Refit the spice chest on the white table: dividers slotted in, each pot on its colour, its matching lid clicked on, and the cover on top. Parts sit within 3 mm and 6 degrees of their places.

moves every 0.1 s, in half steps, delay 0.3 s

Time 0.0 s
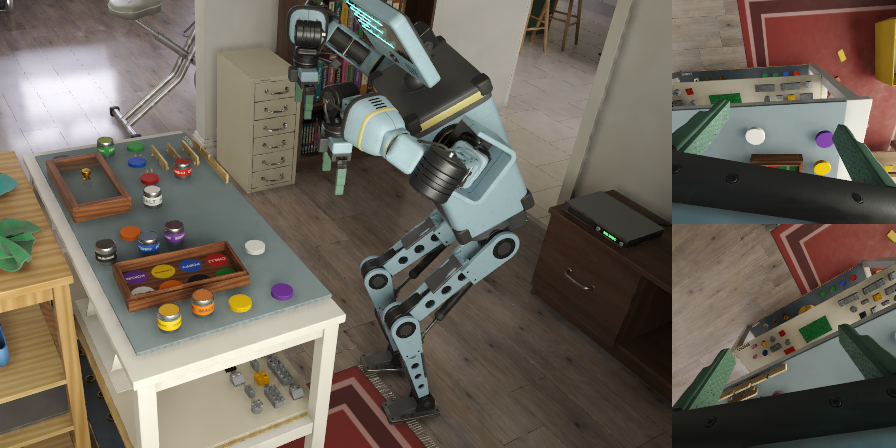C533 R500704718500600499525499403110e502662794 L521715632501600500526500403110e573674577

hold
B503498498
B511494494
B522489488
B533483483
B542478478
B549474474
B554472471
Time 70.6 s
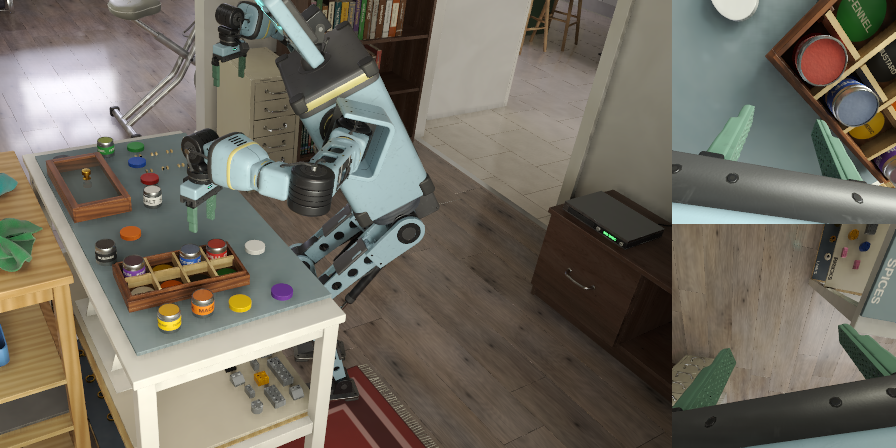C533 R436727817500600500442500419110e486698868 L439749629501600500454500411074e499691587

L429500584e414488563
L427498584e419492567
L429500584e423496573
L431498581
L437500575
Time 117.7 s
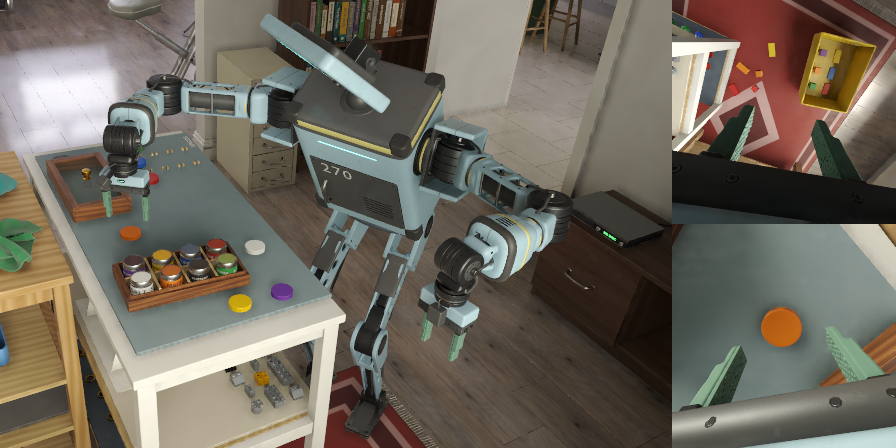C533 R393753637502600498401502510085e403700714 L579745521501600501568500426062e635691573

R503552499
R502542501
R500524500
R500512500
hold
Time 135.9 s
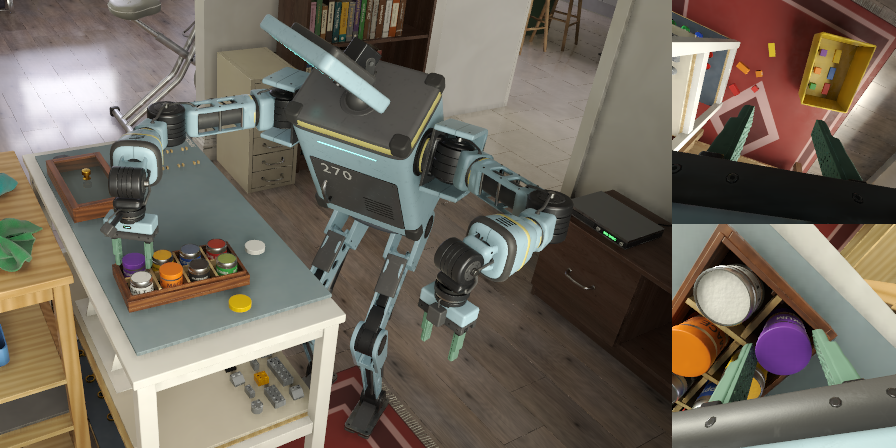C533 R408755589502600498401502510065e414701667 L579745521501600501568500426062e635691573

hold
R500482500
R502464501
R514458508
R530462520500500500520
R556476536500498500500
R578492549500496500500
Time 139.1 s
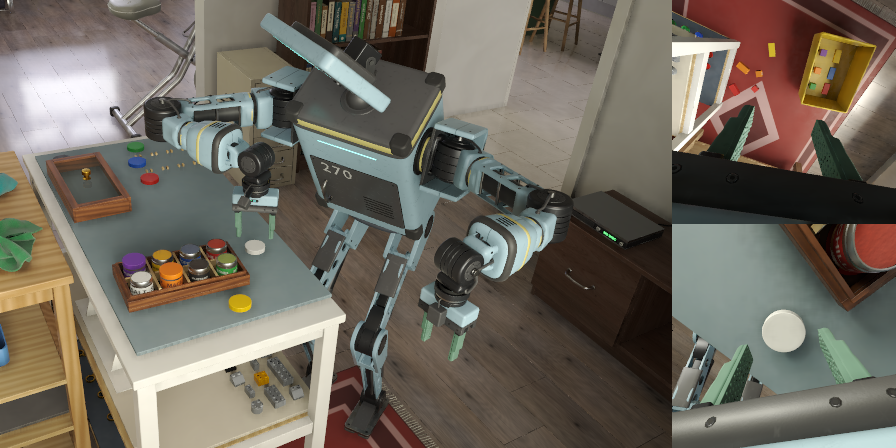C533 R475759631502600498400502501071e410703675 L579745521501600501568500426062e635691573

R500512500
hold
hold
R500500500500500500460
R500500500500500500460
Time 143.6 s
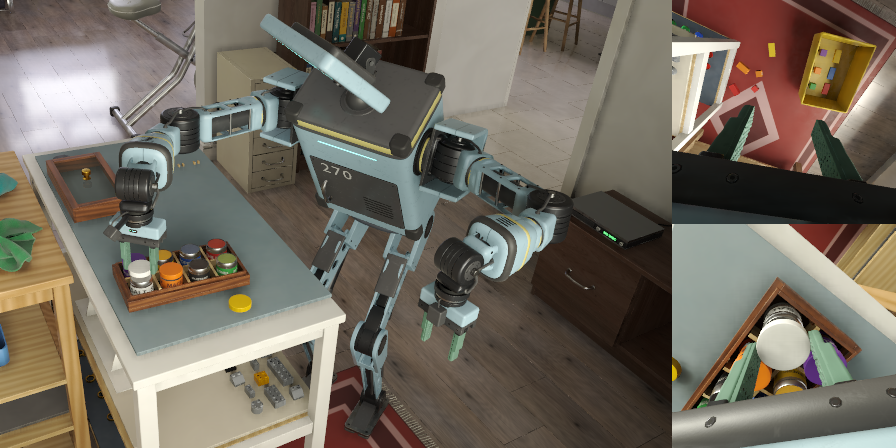C533 R416747574501600499402501519051e426697651 L579745521501600501568500426062e635691573

R500516500
R500514500
R500514500
R500516500
R500518500
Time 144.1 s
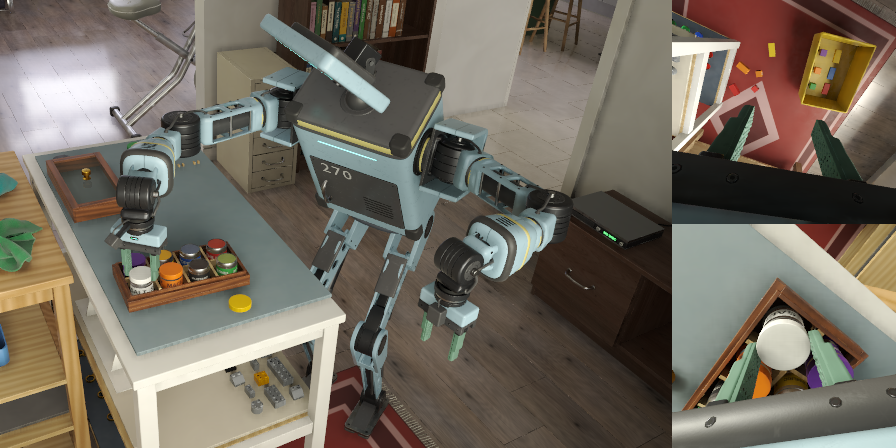C533 R416752574501600499402501519051e426699650 L579745521501600501568500426062e635691573

R499526502
R499532502502500501500
R499538502
R499540502
R501536503
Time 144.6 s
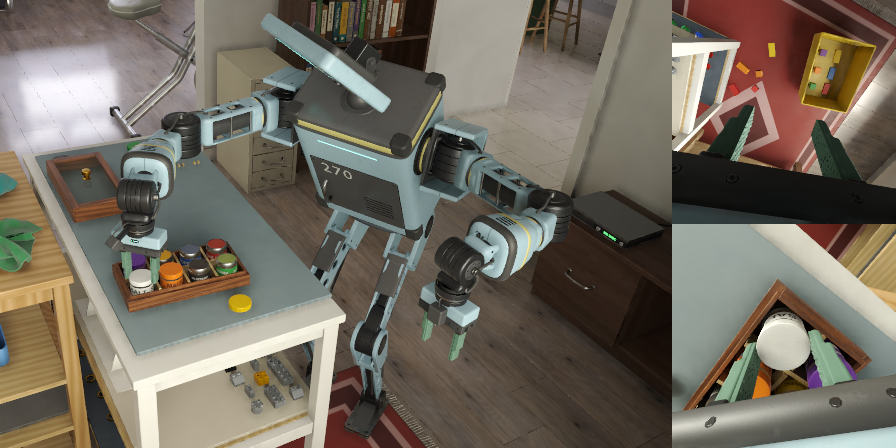C533 R416753574500600498402501519051e426700651 L579745521501600501568500426062e635691573

R501524503
R501512503
R502500501
R502490501
R502488501
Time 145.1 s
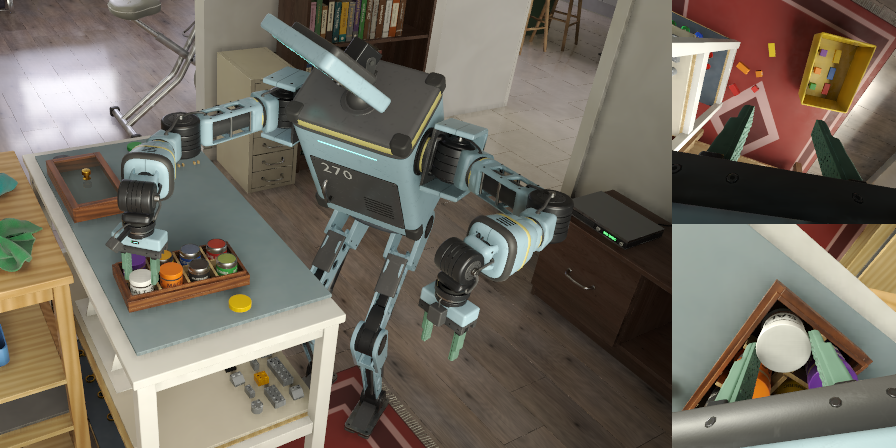C533 R416754574500600498402500519051e426700651 L579745521501600501568500426062e635691573

hold
hold
hold
R500504500
R500508500
R500510500
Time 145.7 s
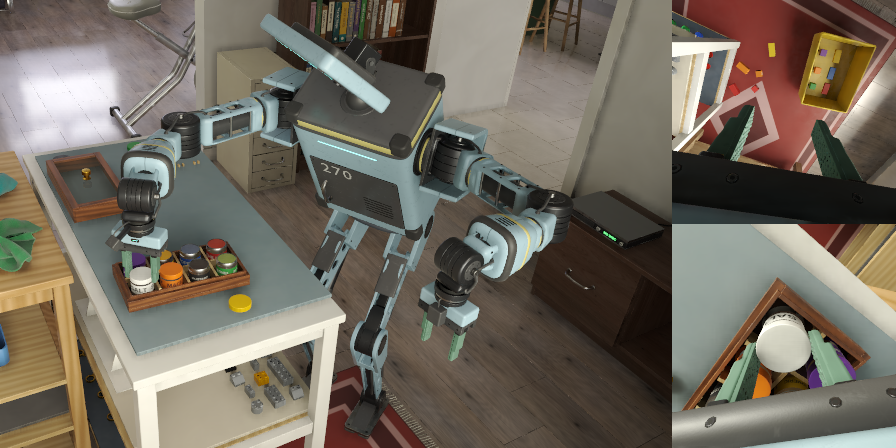C533 R416752574500600499402500519051e426699651 L579745521501600501568500426062e635691573

R500510500500500500513
hold
hold
hold
hold
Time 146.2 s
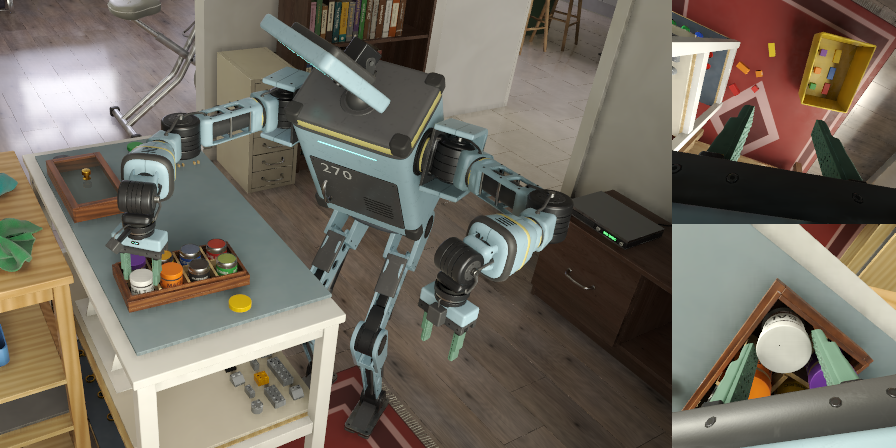C533 R416754574500600499402500519064e426700651 L579745521501600501568500426062e635691573

hold
R500482500
R498466503500500500520
R495462520
R489468542
R481482570
R476494595e435494597
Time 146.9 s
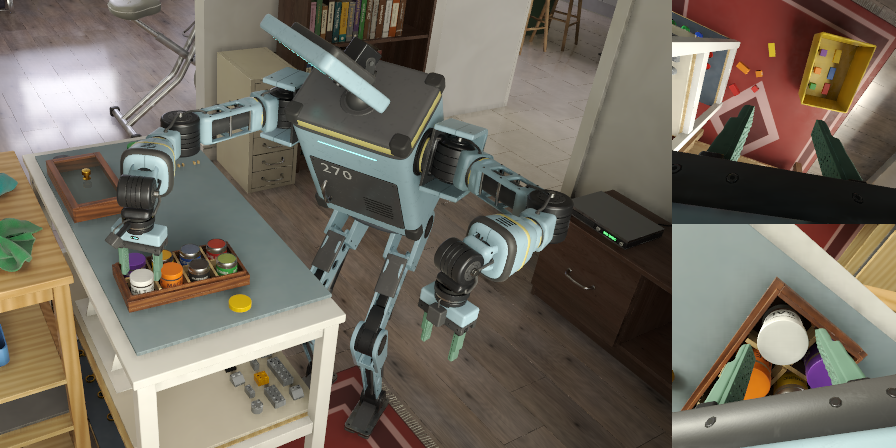C533 R416749576500600499402500519079e424698653 L579745521501600501568500426062e635691573

R472500606e439496606
R473500607e450498603
R474500606
R474500606
R472500606
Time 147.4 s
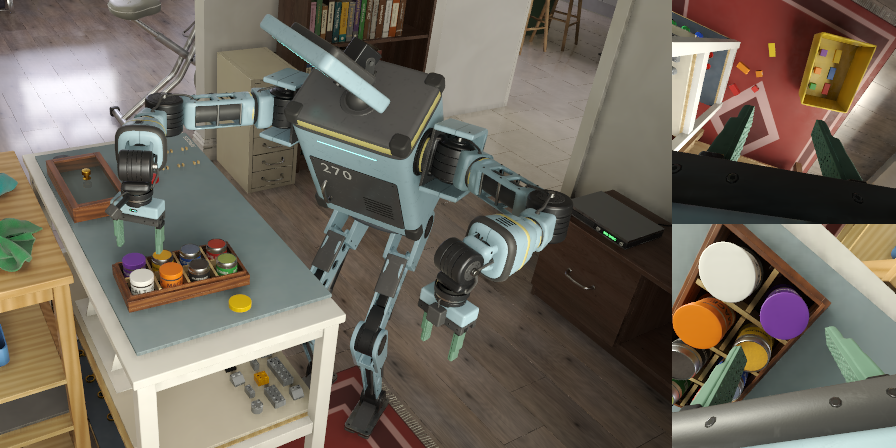C533 R409746600499600499402500519084e409696677 L579745521501600501568500426062e635691573

R472500606
R473500607
R473500607
R472500606
R473500605
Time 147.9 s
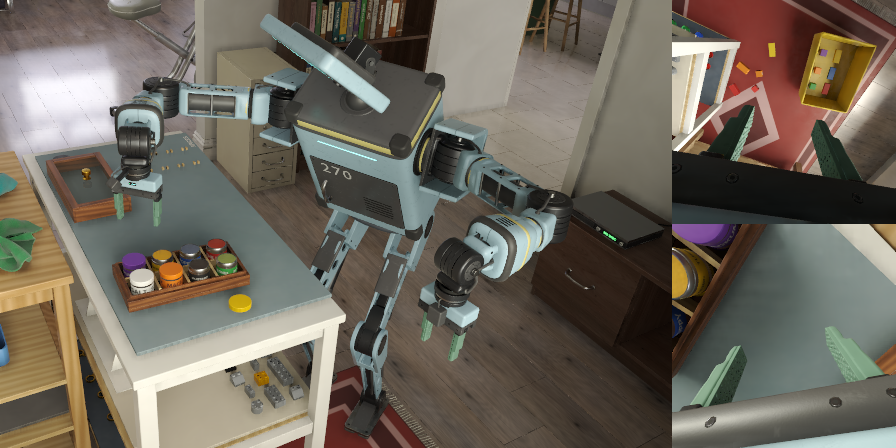C533 R402746629499600499402500519084e403697706 L579745521501600501568500426062e635691573

R473498605501502498500
R473498605
R473500605
R474500606
R474500606
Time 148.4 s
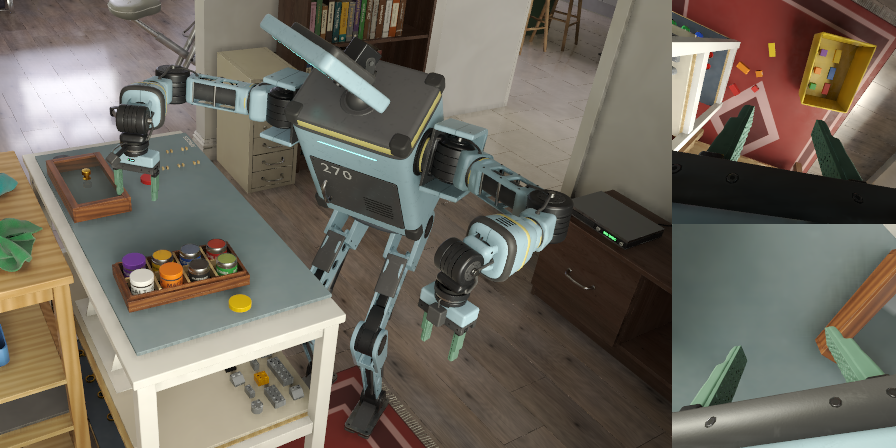C533 R395746658500600499402500519084e407699734 L579745521501600501568500426062e635691573

R473500605e543508579
R472498606e547510574
R472498606e549508566
R472500606e549508559
R473500607e548508552
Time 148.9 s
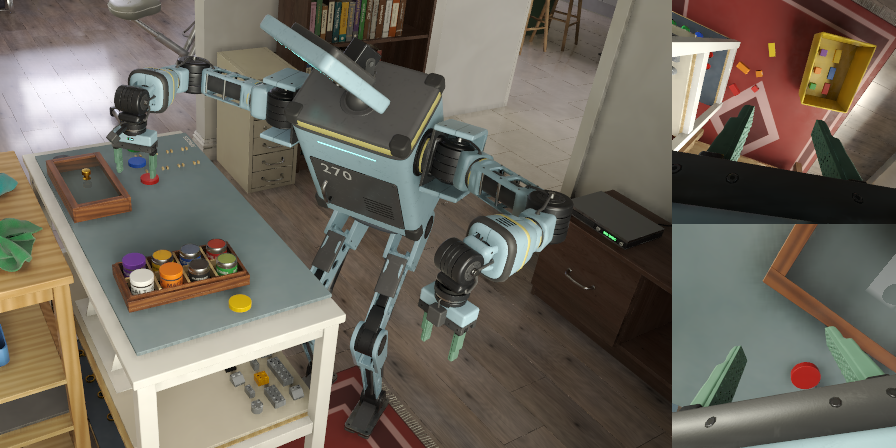C533 R387746687500600499402500519084e419700757 L579745521501600501568500426062e635692573

R474498606e547508547
R473500605
R473502600
R475506592
R483518571e525506520
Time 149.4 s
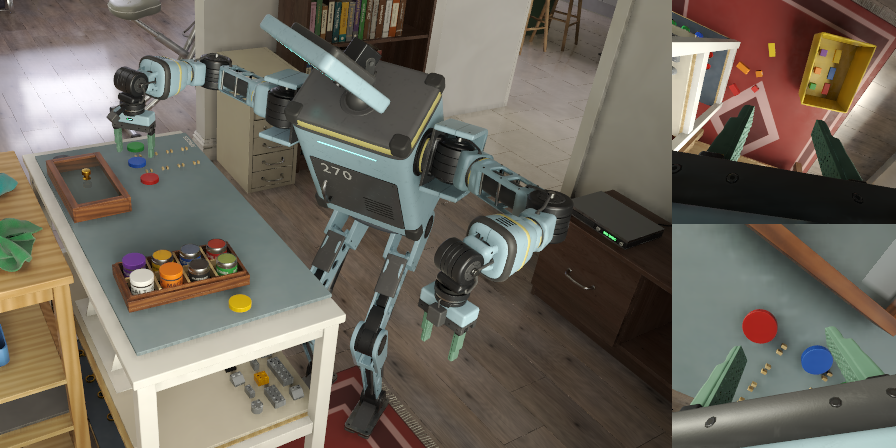C533 R380746716500600499402500519084e433702772 L579745521501600501568500426062e635691573

R489528549503500499500e518506513
R493528524e505506503
R498522508e505504503
R499510502
hold
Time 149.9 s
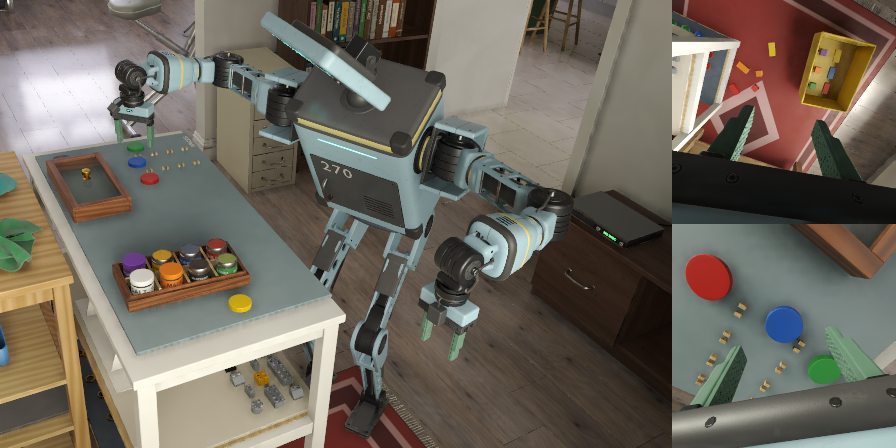C533 R376751733500600499402500519084e439703776 L579745521501600501568500426062e635691573

hold
hold
R501512498500500500486
R502524497
R504538498
R503548499
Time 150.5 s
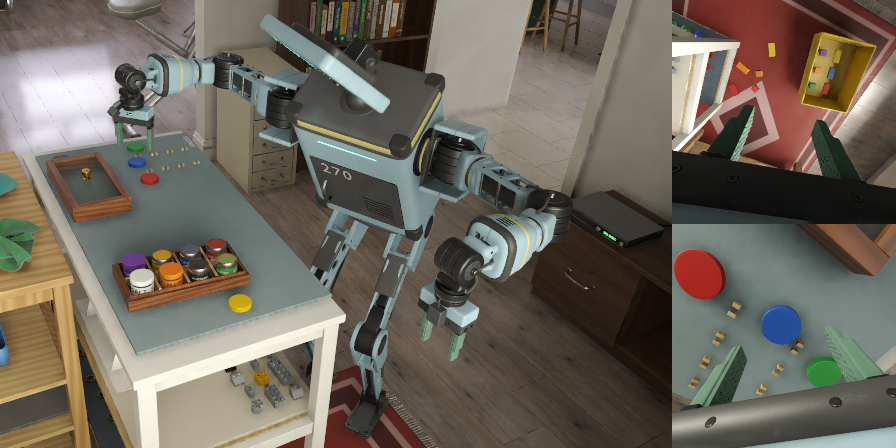C533 R376753733500600500402500519083e439703776 L579745521501600501568500426062e635691573

R501546498e502510501
R501536498e500512500
R500524500
R500514500
R500508500
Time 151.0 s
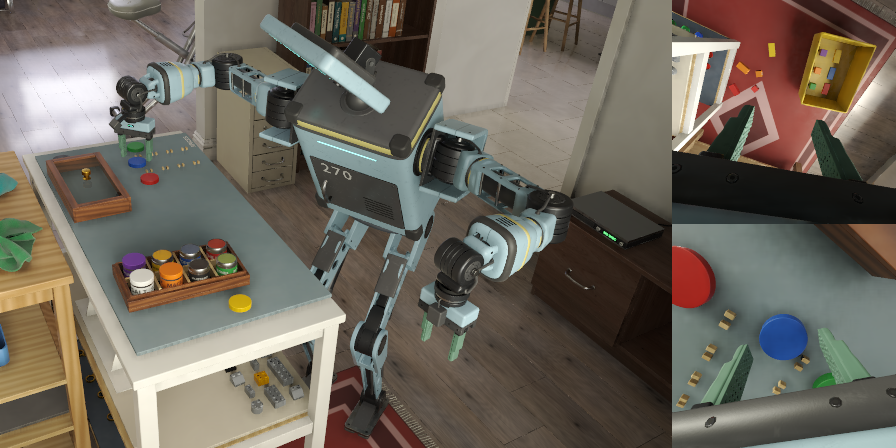C533 R376764732500600500402500520070e439705776 L579745521501600501568500426062e635691573

R500502500
hold
R500500500498500499460
R500500500498500499460
R500500500500500500460
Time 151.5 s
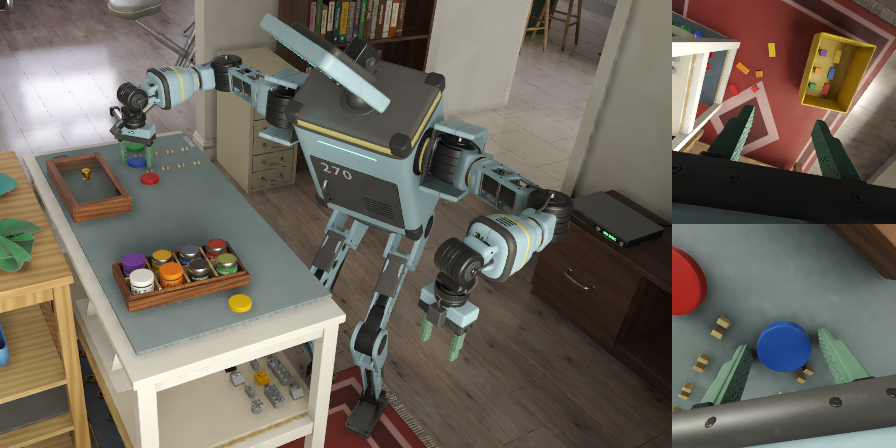C533 R376767732500600500402500520070e439705776 L579745521501600501568500426062e635691573

R500500500500500500460
R500500500500500500490
R500500500500500500490
R500500500500500500490
hold
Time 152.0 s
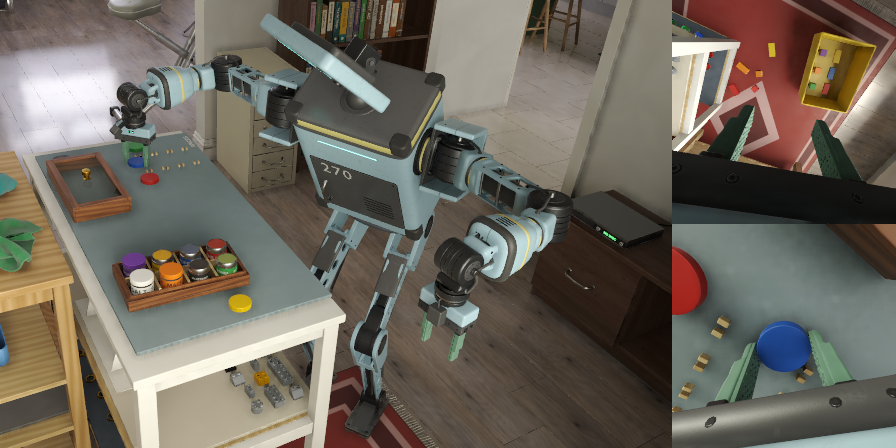C533 R376767732501600499402501519052e439705776 L579745521501600501568500426062e635691573

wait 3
R500480500
R501456498
R506428490e502494501
R512412477e495496497 Le500504500
R524422449e484496488
R534448423
R544474407
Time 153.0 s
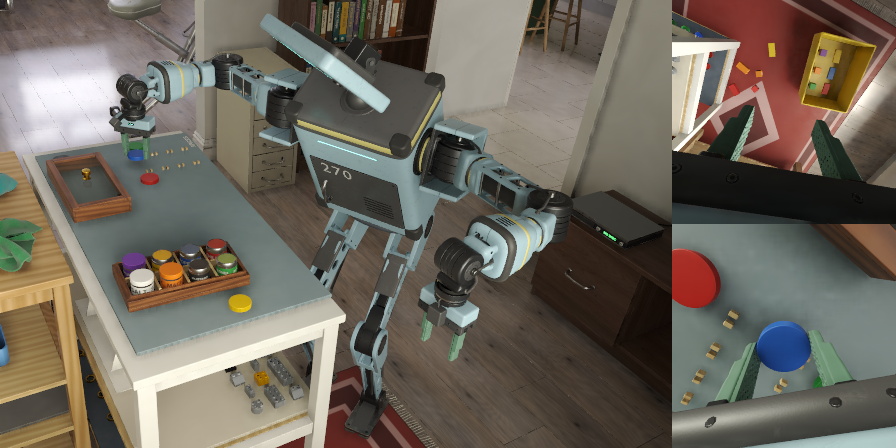C533 R377755731500600499402501520052e439704776 L579745521501600501568500426062e635692573

R549492401
R550500400e461500468
R549500399
R549500399
R549502399
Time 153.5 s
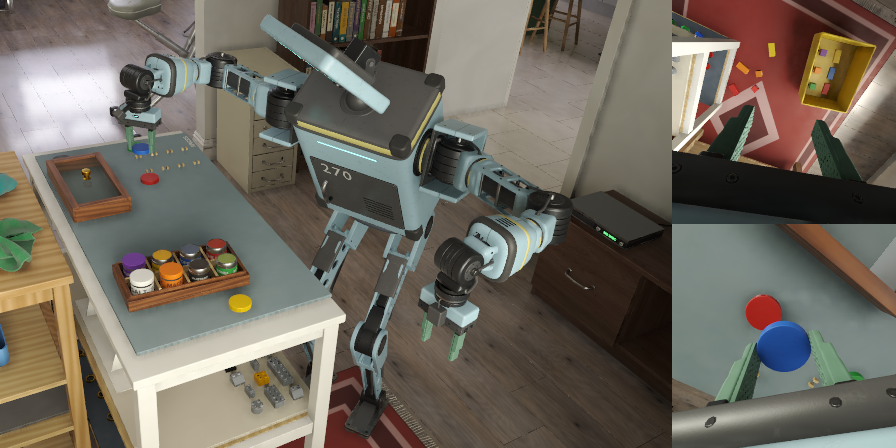C533 R388745709500600500402501519052e430702770 L579745521501600501568500426062e635692573

R549500399497500501500
R549500399
R550500400
R550500400
R548500400
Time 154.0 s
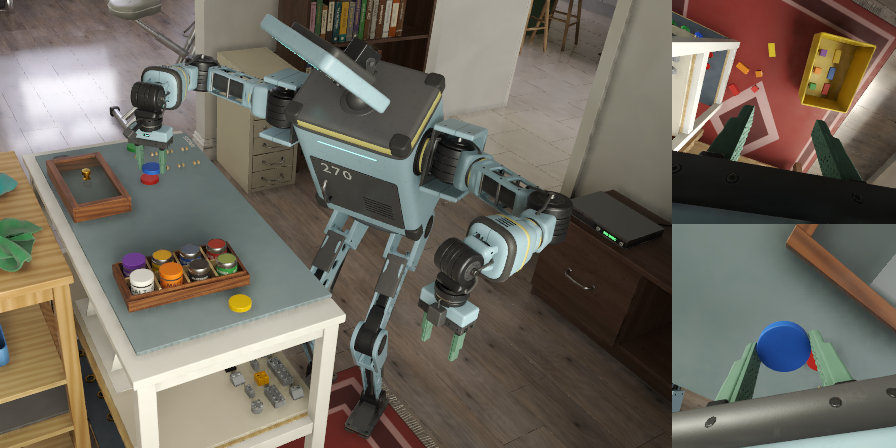C533 R401745681500600499402500519052e417700754 L579745521501600501568500426062e635692573

R548500400
R548500400e466490396
R549500399e476486392
R549500399
R549502401
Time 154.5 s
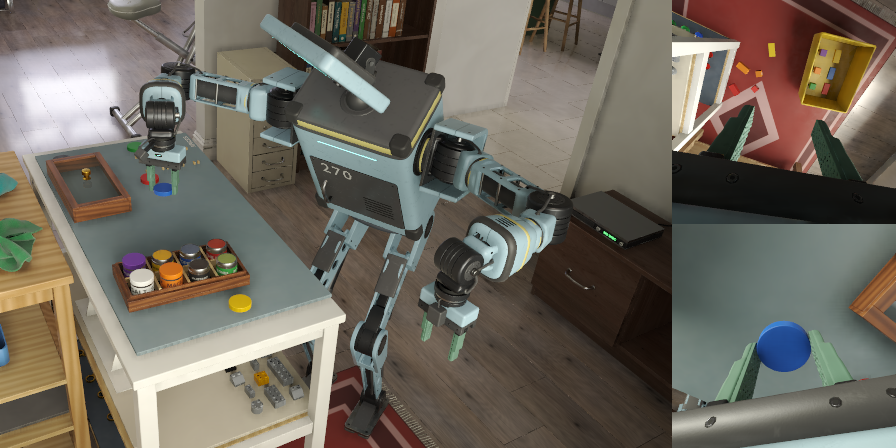C533 R415745654500600499402501519052e405698727 L579745521501600501568500426062e635692573

R549500401
R549500401
R547500405e515494397
R544500410e520488407
R536500424
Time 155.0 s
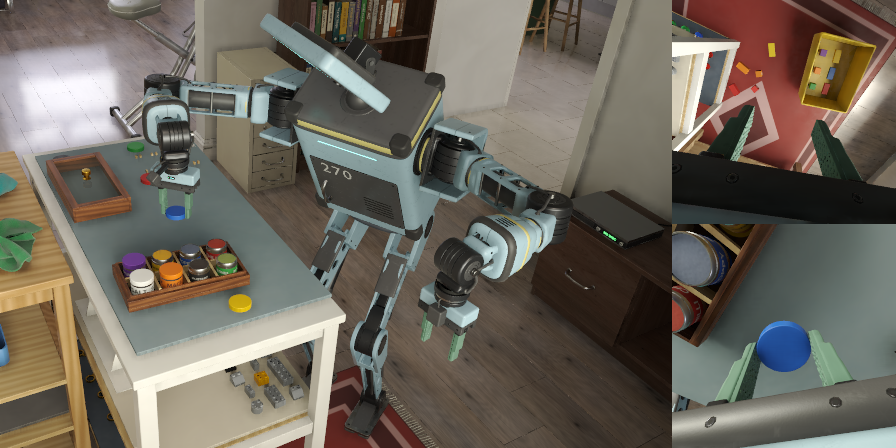C533 R428745627500600500402501519052e404697696 L579745521501600501568500426062e635692573

R528500442
R518502462
R512500477
R506500490
hold
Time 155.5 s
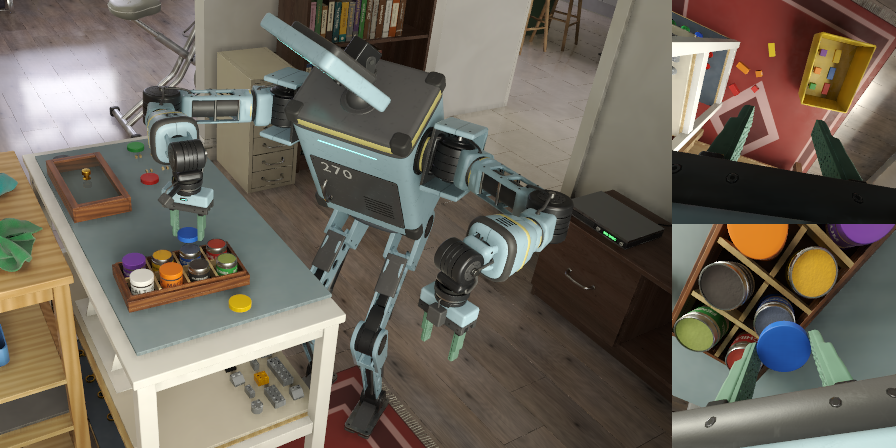C533 R438745606501600500402501519052e409695677 L579745521501600501568500426062e635691573

hold
R496504502
R495510504
R495514504
R496514502
